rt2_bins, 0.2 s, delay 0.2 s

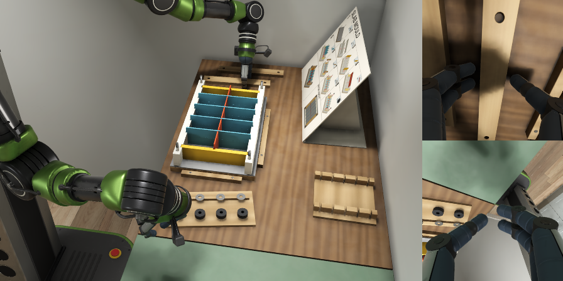R 494 -297 1002, -33 26 -91, -79 -60 12, 12, tips 0 -15 145, 12 14 146, -12 14 147. L 596 508 876, 0 1 -100, 3 -100 -1, 46, tips 0 32 145, 12 -31 146, -12 -31 146. Base. Camera 730 -963 1833, -13 75 -64, 99 17 0

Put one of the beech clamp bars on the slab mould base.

0 128 128 128 128 128 128 231 128 128 128 128 128 128 128 128 128 128 128 128 128 128 128 175 128 125 127 128 131 128 128 131 128 128 128 128
